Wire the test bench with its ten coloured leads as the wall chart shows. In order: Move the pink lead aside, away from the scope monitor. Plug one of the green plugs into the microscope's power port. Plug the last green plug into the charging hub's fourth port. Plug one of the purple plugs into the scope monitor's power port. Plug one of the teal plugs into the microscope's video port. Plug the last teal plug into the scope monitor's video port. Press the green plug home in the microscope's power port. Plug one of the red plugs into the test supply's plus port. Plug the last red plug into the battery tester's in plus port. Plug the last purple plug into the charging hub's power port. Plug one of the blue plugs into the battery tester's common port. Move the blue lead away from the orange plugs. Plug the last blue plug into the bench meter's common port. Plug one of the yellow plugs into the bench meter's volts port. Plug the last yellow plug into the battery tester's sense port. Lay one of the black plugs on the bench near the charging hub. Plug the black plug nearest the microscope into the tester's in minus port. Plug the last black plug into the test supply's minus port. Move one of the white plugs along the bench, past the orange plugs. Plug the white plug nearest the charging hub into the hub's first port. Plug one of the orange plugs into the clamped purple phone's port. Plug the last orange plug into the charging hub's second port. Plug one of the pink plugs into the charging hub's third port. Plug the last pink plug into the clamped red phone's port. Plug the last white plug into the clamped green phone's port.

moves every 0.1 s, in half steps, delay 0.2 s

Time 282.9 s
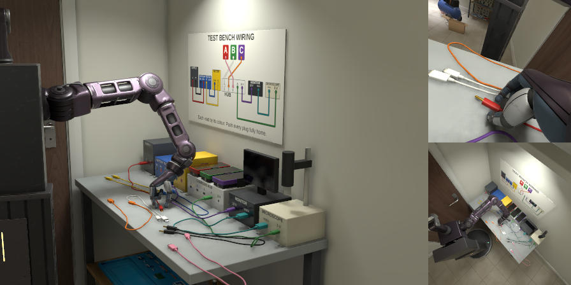C511 R459627638507595469403500478010t513523604i513555606m506537562r492534556l482533550e444534680

hold
Ri500494500
Rt500506500i501492500
Rt500506500
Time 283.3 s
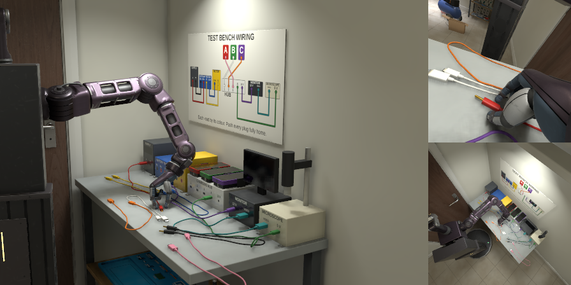C511 R459627638507595470403500477010t513523605i513555606m506537562r492534556l482533550e444534680

Rt500505500i501491499
Ri501491498
Rt500505498i501489497
Rt500509497i502485495m500500498r500500498l500500498
